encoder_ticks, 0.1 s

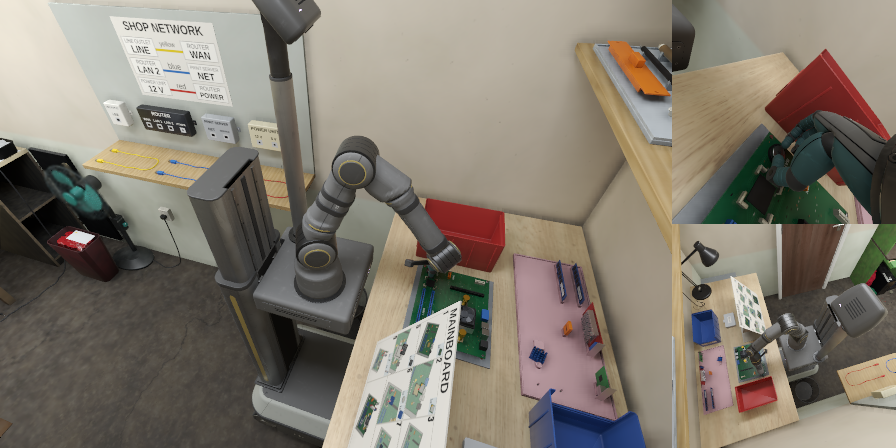R joints -23 15 -18 128 59 51 -128, 359 141 28, 0 0 -100, 1 100 0, 6, tips 15 26 91, 15 52 92, 5 37 62. Torso joints 534. Base. Camera 313 -545 839, -25 68 -69, 95 32 -3
1781,2216,1841,3509,2717,2627,593,6,15,26,91,15,52,92,5,37,62,534,0,0,2048

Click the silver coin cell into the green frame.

1782,2216,1841,3509,2718,2626,592,2,15,27,91,16,46,92,5,37,62,534,0,0,2048
